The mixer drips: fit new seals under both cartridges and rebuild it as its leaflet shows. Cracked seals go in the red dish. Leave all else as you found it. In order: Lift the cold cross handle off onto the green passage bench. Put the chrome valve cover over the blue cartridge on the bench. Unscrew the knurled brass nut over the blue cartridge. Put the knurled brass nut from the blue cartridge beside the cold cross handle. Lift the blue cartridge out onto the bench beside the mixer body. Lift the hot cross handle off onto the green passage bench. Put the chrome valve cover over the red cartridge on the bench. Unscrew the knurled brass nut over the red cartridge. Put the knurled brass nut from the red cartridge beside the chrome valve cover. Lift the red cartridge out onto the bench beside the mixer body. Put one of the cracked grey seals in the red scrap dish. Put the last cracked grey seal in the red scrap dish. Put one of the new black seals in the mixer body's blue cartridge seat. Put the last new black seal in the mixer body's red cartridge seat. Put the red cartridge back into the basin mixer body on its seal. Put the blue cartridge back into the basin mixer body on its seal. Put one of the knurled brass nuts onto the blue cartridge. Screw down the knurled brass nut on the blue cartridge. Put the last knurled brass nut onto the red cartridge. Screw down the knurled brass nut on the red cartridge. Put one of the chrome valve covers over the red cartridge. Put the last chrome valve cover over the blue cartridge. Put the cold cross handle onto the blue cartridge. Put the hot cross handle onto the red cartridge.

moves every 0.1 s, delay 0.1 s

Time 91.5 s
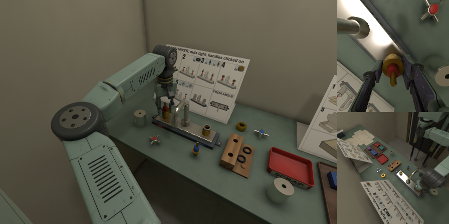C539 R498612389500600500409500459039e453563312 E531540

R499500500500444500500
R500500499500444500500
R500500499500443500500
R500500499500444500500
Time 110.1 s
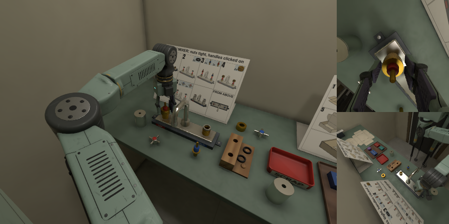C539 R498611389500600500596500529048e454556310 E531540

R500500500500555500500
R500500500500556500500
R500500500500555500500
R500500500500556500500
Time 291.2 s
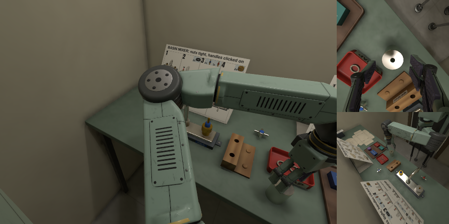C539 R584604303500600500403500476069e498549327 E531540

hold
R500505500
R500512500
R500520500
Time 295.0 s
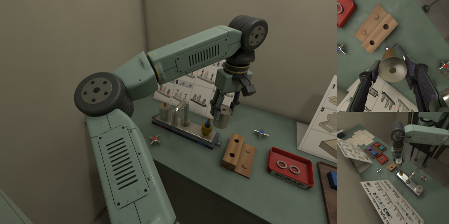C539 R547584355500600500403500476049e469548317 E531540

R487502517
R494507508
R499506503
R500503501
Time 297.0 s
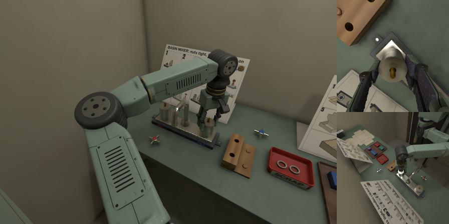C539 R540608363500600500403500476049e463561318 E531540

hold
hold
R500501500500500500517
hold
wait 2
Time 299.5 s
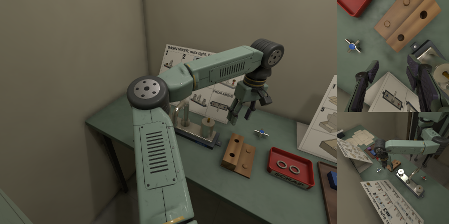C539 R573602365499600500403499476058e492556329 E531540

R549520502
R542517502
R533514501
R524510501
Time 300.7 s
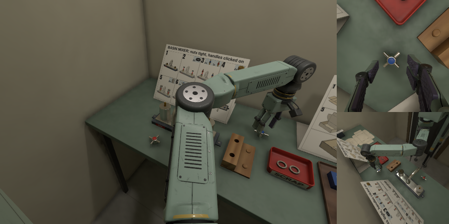C539 R601614366500600500403500476058e517562332 E531540

R500518501500503500500
R500523500
R500521500500501500500
R500514501
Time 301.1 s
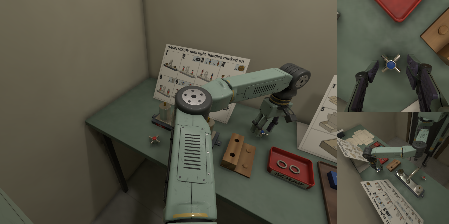C539 R600622366500600500402500480058e517565332 E531540

R500507500
hold
hold
R500500500500500500464
hold
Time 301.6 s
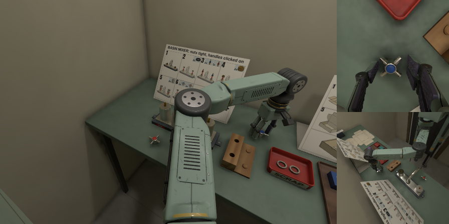C539 R600624366500600500402500480058e517567332 E531540

hold
hold
hold
hold
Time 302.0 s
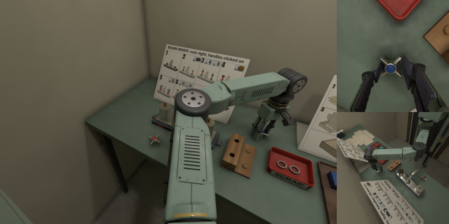C539 R600624366500600500402500480039e517567332 E531540

hold
hold
hold
hold
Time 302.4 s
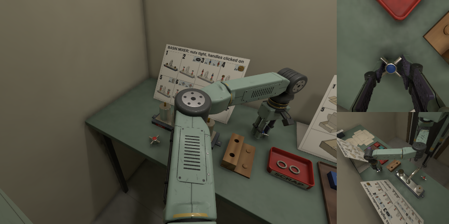C539 R600624366500600500402500480036e517567332 E531540

R500494500
R499488500
R496479500
R489474500
R474473499
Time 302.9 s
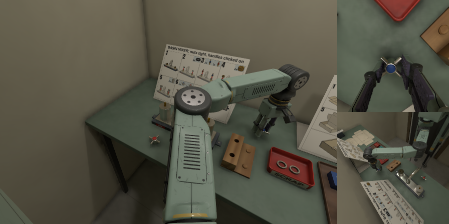C539 R600620366500600500402500480036e516565332 E531540

R461475498499499500500
R452476497
R449476497499499500500
R448477497
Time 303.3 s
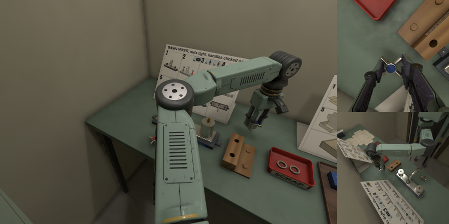C539 R586609365500600500402500479036e503559331 E531540

R447476498500499501500
R449477498
R449477498499499501500
R450478497499499500500
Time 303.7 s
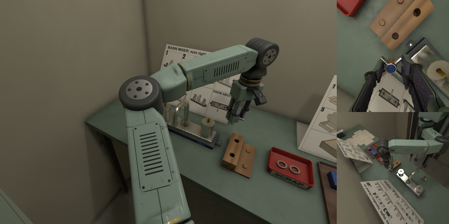C539 R564599365500600501402500478036e484555326 E531540

R452480498
R458486498499499500500
R467494498499499501500
R480503499
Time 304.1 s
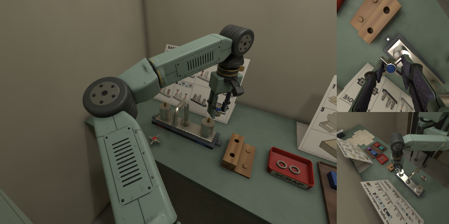C539 R545591364501600500403501477036e469552319 E531540

R491508500
R498507500
hold
R500500500
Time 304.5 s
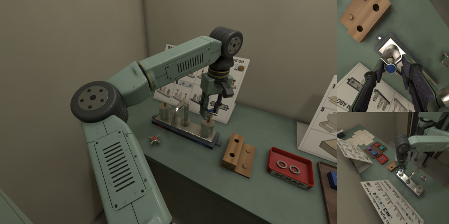C539 R540593363500600500403500476036e465554317 E531540

hold
R500501500
R500505500
R500510500
R500513500
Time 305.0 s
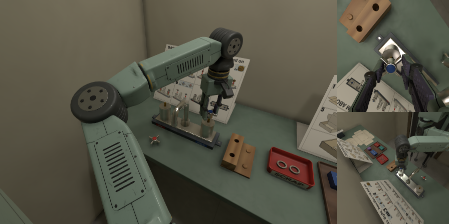C539 R540594363500600500403500476036e465554317 E531540

R500513500
R500510500
R500508500
R500505500
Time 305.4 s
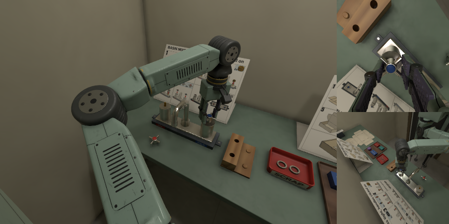C539 R540599363500600500403500476036e464556318 E531540

hold
hold
R500501500
R500499500
hold
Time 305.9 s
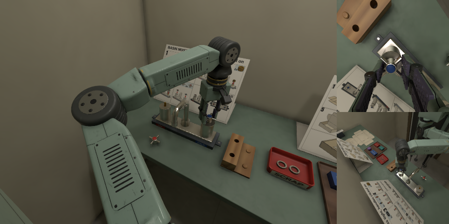C539 R540599363500600500403500476036e464557318 E531540

R500498500
hold
hold
R500499500500500500519
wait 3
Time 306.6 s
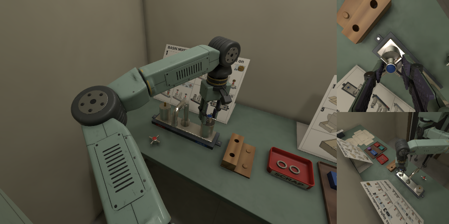C539 R540599363500600500403500476039e464556317 E531540

R500500500
hold
hold
hold
R500495500
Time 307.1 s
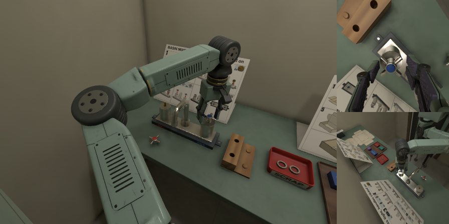C539 R540599363500600500403500476055e464556317 E531540

R500489500500500500503
R500479500
R498473500
R490467499
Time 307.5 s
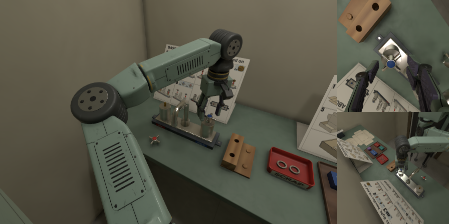C539 R540593363500600500403500476058e465554317 E531540

R481466498
R473469497
R468474496
R459483495
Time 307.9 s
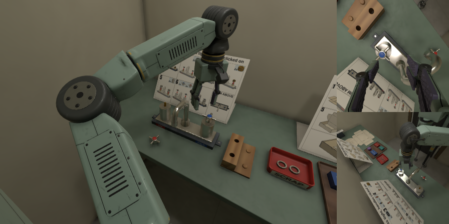C539 R531579362500600500403500476058e463549314 E531540

R452491494e471498475
R447497494e469491467
R446499494e470492466
R447501494e472501469
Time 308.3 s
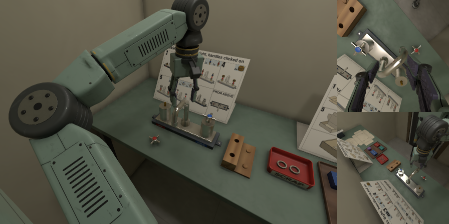C539 R511576360500600500403500476058e451546303 E531540

R449504494e475507473
R458511495e480500473
R466518496e483499475
R477527497e486507483
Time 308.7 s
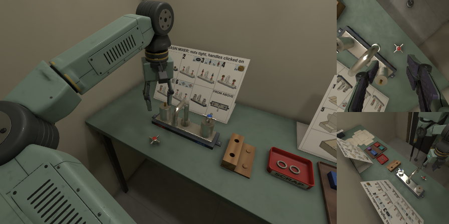C539 R492579358500600500403500476058e441547291 E531540

R485534498e488516491
R493539499e490519496
R498538500e492518498
R500537500
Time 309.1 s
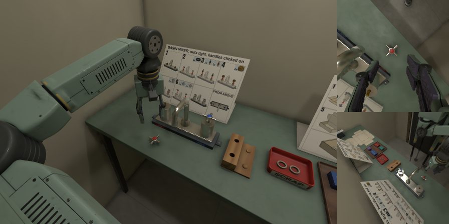C539 R486593357500600500403500476058e435552286 E531540

R500536500
R500534500
R500530500
R501524500
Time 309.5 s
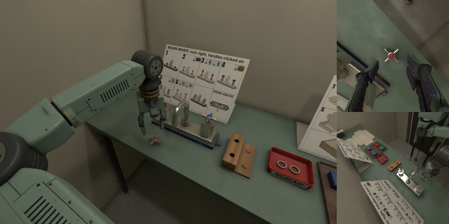C539 R486608357500600500403500476058e433559286 E531540

R500515500
R500508500
hold
hold
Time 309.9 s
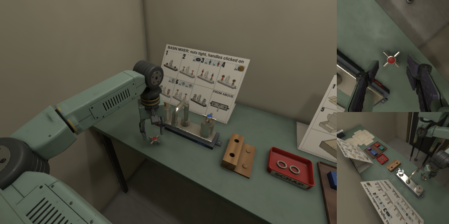C539 R486614357500600500403500476058e432563286 E531540

hold
R500504500500501500500
R500510500500502500500
R500518500
R500522500
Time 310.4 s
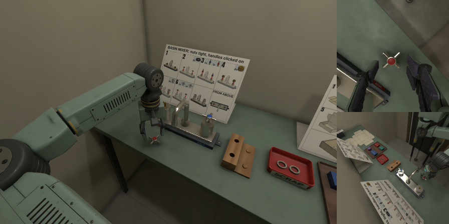C539 R486617357500600500402500478058e432564286 E531540

R500520500
R500514500
R500507500
hold
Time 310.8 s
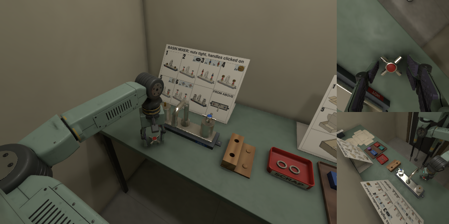C539 R486624357500600500402500478058e431568286 E531540

hold
R500500500500501500464
hold
hold
hold
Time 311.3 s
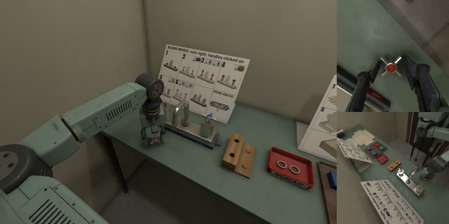C539 R486624357500600500402500479051e431568286 E531540

hold
hold
hold
hold
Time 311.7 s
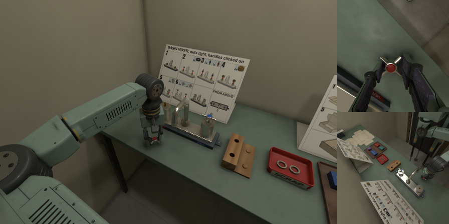C539 R486624357500600500402500479036e431568286 E531540

hold
hold
R500495500
R500490500
R500481501
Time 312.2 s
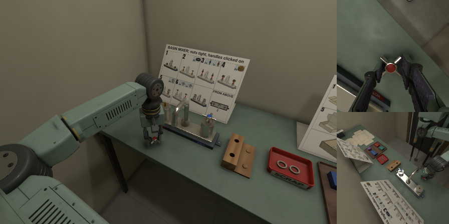C539 R486623357500600500402500479036e431568286 E531540

R501474503500499500500
R503469509
R505466515
R507466521
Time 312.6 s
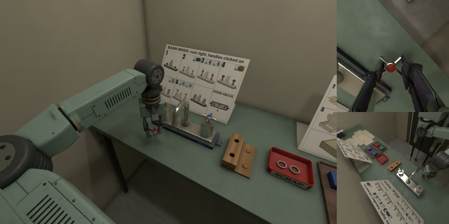C539 R487612360500600500402500478036e433563287 E531540

R509466527500499500500
R511468533
R513470538
R513474539
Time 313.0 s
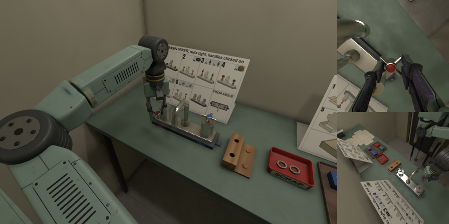C539 R491598372500600499403500477036e441556296 E531540

R513479538501499500500
R511487533
R508497527
R504505516
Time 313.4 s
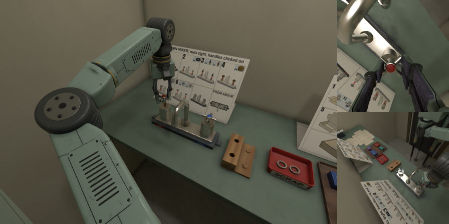C539 R496590386501600499403500476036e454552308 E531540

R502509506
R500507501
hold
hold
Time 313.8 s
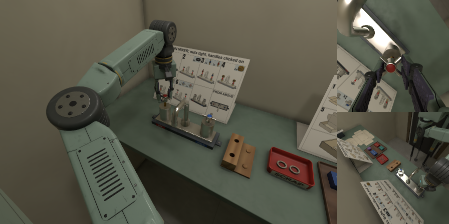C539 R497593389500600500403500476036e457553311 E531540

hold
R500505500
R500511500
R500514500
R499513500
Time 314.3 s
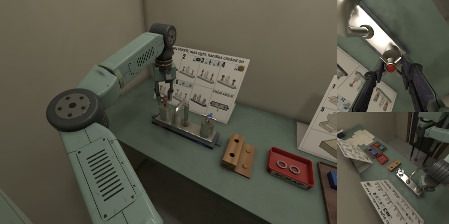C539 R497596389500600500403500476036e456554311 E531540

R500510500
R500508500
hold
hold
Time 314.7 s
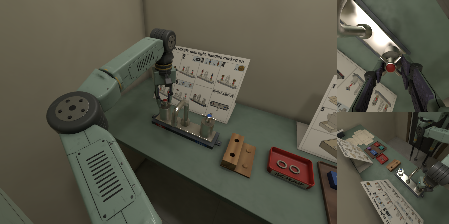C539 R497599389500600500403500476036e455556311 E531540

R500501500
R500499500
R500498500
hold
hold
R500498500500500500519
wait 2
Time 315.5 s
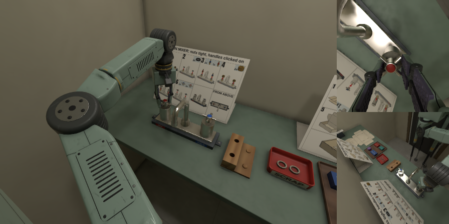C539 R497599389500600500403500476037e455556311 E531540

R500500500
hold
hold
hold
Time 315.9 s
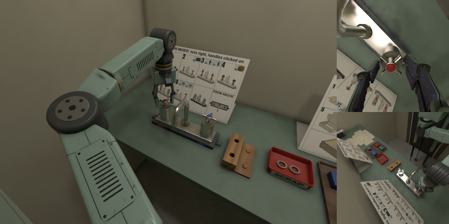C539 R497599389500600500403500476055e455556311 E531540

hold
R500495500
R500489500500500500540
R500480500500500500540
R499475498500500500540
R494475490500500500540
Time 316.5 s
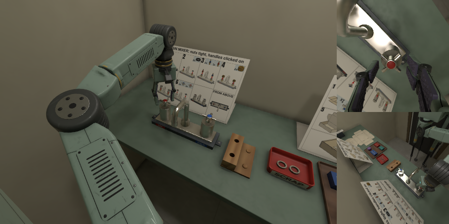C539 R497594389500600500403500476061e456554311 E531540

R487478479500500500540
R480481468500500500540
R476485461500500500535
R475487459
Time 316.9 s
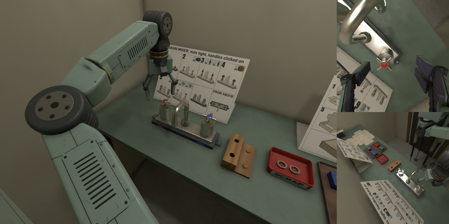C539 R492585381500600500403500476094e451549305 E531540

R476488460
R479490466
R483492472
R489494481e491496482
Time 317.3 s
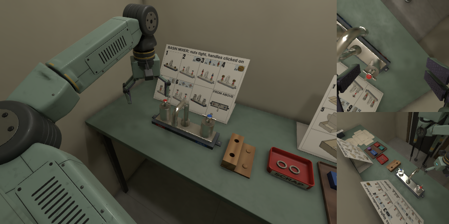C539 R482580365500600501403500476120e440548291 E531540

R493496487
R496498494
hold
hold
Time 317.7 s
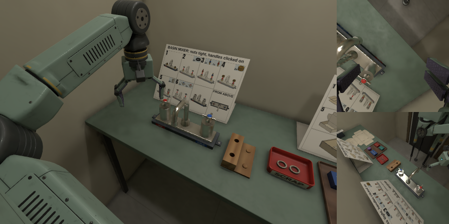C539 R479578359500600501403500476120e437547285 E531540

hold
hold
hold
hold
